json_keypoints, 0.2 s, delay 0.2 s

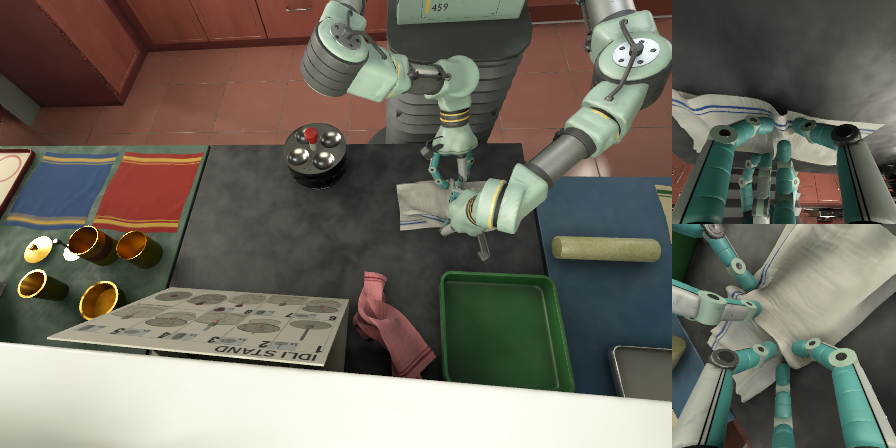R 424 12 18, 48 13 -87, -83 -24 -50, 22, tips 0 -18 147, 17 9 146, -17 8 146. L 513 9 19, -38 -11 -92, 68 -71 -20, 25, tips 0 19 146, 18 -12 146, -18 -10 147. Base. Camera 894 -147 751, -43 -14 -89, -9 99 -12
{"right": {"points": [366.3, -4.4, 122.2, 441.7, 16.6, 28.9, 406.6, 6.5, 7.7], "thumb": [0.0, -18.5, 146.6], "index": [17.4, 8.8, 146.0], "middle": [-17.5, 8.4, 145.9]}, "left": {"points": [559.1, 22.5, 128.4, 528.1, -6.7, 14.1, 497.8, 24.8, 22.9], "thumb": [0.0, 19.1, 145.7], "index": [17.7, -11.6, 146.2], "middle": [-18.0, -10.3, 146.6]}, "base": [0.0, 0.0, 0.000]}

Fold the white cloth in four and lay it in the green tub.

{"right": {"points": [362.2, -5.8, 118.7, 431.6, 13.4, 21.7, 408.2, 6.7, 7.7], "thumb": [0.0, -10.3, 146.6], "index": [10.2, 6.1, 146.5], "middle": [-10.1, 6.0, 146.3]}, "left": {"points": [562.8, 24.0, 124.6, 527.4, -0.5, 11.5, 505.6, 22.2, 18.0], "thumb": [0.0, 13.1, 146.6], "index": [12.1, -7.4, 146.2], "middle": [-11.7, -7.1, 146.6]}, "base": [0.0, -0.2, 0.000]}
